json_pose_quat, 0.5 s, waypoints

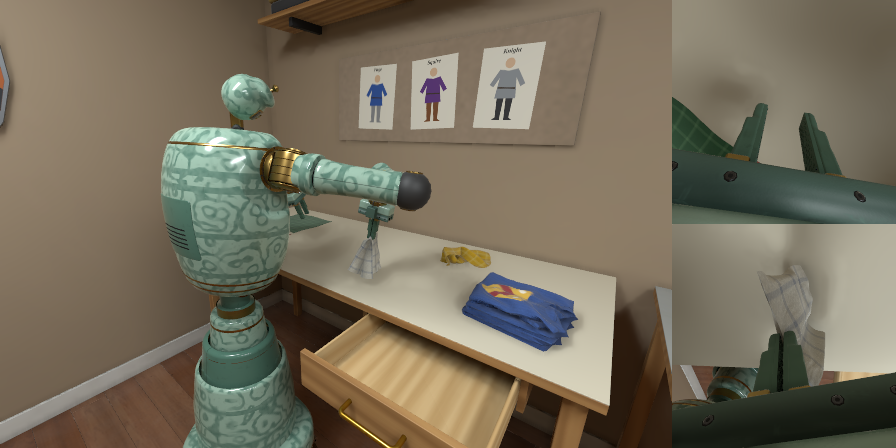R 376 -288 960, 0 17 -98, 14 -98 -17, 2. L 481 158 940, 34 -16 -93, -91 -31 -27, 34. Base. Camera -503 -886 1320, 72 63 -29, 65 -76 -1
{"right": {"position": [0.376, -0.288, 0.960], "rotation": [0.087, -0.994, -0.068, -0.005], "gripper": 0.002}, "left": {"position": [0.481, 0.158, 0.940], "rotation": [0.035, -0.788, 0.586, -0.187], "gripper": 0.034}, "base": [0.000, 0.000, 0.000]}

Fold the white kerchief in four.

{"right": {"position": [0.308, -0.357, 0.955], "rotation": [0.133, -0.991, -0.035, -0.003], "gripper": 0.005}, "left": {"position": [0.481, 0.159, 0.940]}}
